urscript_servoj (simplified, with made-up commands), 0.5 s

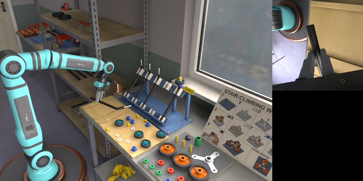R joints -81 -5 118 -3 90 71, 138 426 103, -1 -38 -93, -19 91 -37, 15. Base. Camera 1237 -387 924, -60 63 -49, 74 68 -2
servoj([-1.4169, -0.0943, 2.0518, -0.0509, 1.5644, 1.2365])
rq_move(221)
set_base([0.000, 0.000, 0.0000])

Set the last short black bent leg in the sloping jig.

servoj([-1.2865, -0.1434, 2.0250, -0.0345, 1.3183, 0.8034])
rq_move(255)
set_base([0.000, 0.000, -0.0004])
